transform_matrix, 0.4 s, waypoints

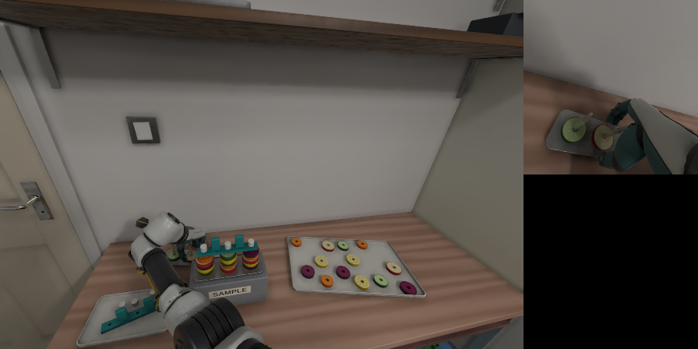R 692 -130 40, 0 0 -100, 66 -75 -1, 54, tips 14 13 124, 24 81 125, 7 81 125, -10 43 59, -22 40 53. Base. Camera 112 -50 622, 76 -48 -44, -52 -86 4
matrix: 0.751 0.661 -0.004 0.692 0.661 -0.751 0.005 -0.130 0.000 -0.006 -1.000 0.040; gripper: 0.054; thumb: 0.014 0.013 0.124; index: 0.024 0.081 0.125; middle: 0.007 0.081 0.125; ring: -0.010 0.043 0.059; little: -0.022 0.040 0.053
base: 0.000 0.000 0.000

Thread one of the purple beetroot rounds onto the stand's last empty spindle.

matrix: 0.751 0.660 -0.004 0.689 0.660 -0.751 0.004 -0.140 0.000 -0.006 -1.000 0.125; gripper: 0.055; thumb: 0.014 0.012 0.124; index: 0.024 0.082 0.125; middle: 0.007 0.082 0.125; ring: -0.010 0.040 0.064; little: -0.021 0.039 0.059
